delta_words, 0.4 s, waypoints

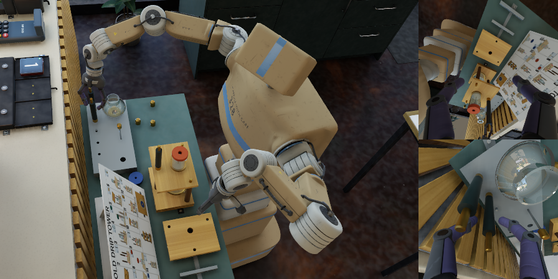R -307 1331 1007, -9 94 -33, 96 0 -27, 38, tips 0 -28 146, 0 27 146. L 156 1119 512, -12 98 13, -72 0 -69, 90, tips 0 54 146, 0 -53 147. Base. Camera 1436, 11 83 55, 99 -13 0

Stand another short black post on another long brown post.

R right 1 near 2 close 6t500504500i500495500 L near 1 open 1t500499500i500500500 B501500500
